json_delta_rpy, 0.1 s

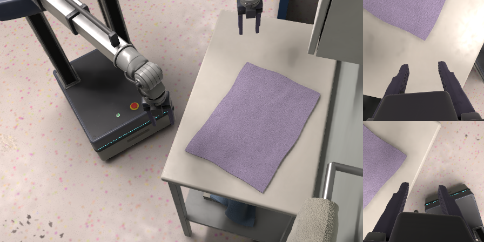R 774 7 969, 3 2 -100, -48 -87 -3, 46. L 619 448 969, 3 2 -100, -49 -87 -3, 46. Camera 1419 -190 2105, -47 19 -86, 51 86 -9

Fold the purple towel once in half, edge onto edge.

{"right": {"position": {"x": 5.7, "y": 6.0, "z": 0.1}, "rotation": {"roll": 0.2, "pitch": -0.2, "yaw": -3.9}}, "left": {"position": {"x": 3.2, "y": -1.9, "z": 0.1}, "rotation": {"roll": 0.3, "pitch": -0.2, "yaw": -3.8}}}
